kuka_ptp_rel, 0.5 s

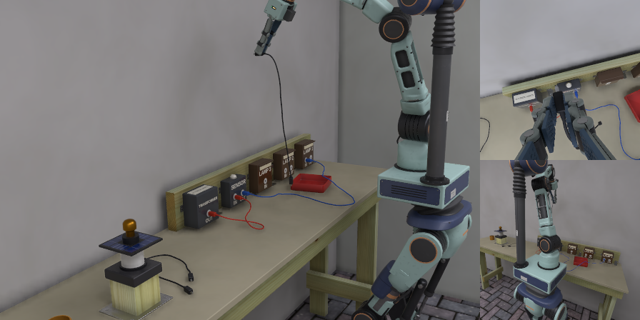R joints -84 19 -70 57 10 86 15, 492 261 602, 50 4 -86, 10 -99 1, 13. Torso joints 375. Base. Camera -619 1779 704, 61 -75 -26, -78 -62 -3

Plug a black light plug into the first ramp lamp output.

PTP_REL {A1 -0.01, A2 -0.12, A3 -0.03, A4 0.09, A5 -0.03, A6 -0.04, A7 -0.07}
GRIP(0.0)
SET_base({forward -0.1, left 1.2, turn_left 0.01})
